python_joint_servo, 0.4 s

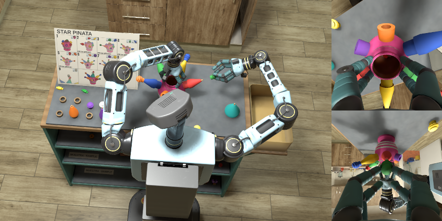R joints 101 61 -101 81 -23 78 7, 504 -196 1090, -8 88 -47, -100 -9 0, 21, tips 19 -19 132, 19 18 131, -19 16 131, -19 -17 131. L joints 131 5 -129 81 -41 71 116, 487 13 1033, 1 -1 -100, 44 90 -1, 54, tips 19 34 131, 19 -35 131, -19 -36 131, -19 34 131. Torso joints 675. Base. Camera -635 45 2566, 53 -1 -85, 5 -100 4
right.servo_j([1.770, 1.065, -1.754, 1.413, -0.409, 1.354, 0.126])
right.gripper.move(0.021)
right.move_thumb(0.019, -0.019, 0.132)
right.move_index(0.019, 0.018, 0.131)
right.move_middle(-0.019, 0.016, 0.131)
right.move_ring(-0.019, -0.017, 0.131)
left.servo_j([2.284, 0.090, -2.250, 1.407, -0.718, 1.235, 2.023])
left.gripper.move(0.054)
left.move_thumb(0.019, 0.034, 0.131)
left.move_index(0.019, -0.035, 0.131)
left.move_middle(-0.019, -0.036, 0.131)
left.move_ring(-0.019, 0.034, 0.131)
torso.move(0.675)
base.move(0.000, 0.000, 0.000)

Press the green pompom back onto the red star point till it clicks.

right.servo_j([1.744, 1.066, -1.750, 1.438, -0.387, 1.308, 0.114])
right.gripper.move(0.019)
right.move_thumb(0.019, -0.018, 0.131)
right.move_index(0.019, 0.016, 0.130)
right.move_middle(-0.019, 0.016, 0.130)
left.servo_j([2.270, 0.088, -2.258, 1.408, -0.723, 1.225, 2.021])
left.gripper.move(0.039)
left.move_thumb(0.018, 0.022, 0.129)
left.move_index(0.019, -0.015, 0.127)
left.move_middle(-0.019, -0.015, 0.127)
left.move_ring(-0.019, 0.015, 0.127)
